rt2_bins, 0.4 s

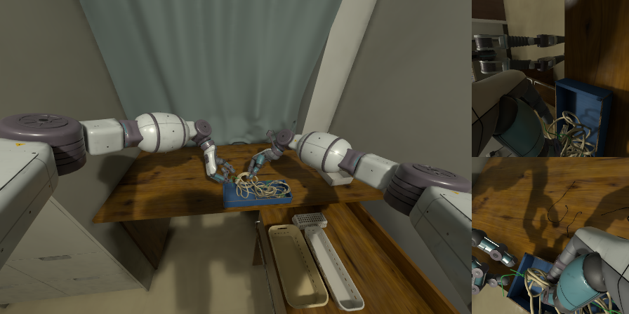R 758 -70 217, -68 52 -52, 72 37 -58, 0, tips 22 46 154, 27 64 155, 9 56 79. L 739 27 238, 9 -79 -61, 88 -22 41, 15, tips 21 -33 153, 23 -83 155, 9 -54 92. Base. Head 0 36. Camera 173 0 750, 81 0 -58, 0 -100 0

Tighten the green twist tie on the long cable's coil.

0 128 128 128 128 128 128 255 128 128 128 128 128 128 128 128 128 126 140 137 132 102 107 224 128 128 128 128 128 128 128 128 128 128 128 128 128 128
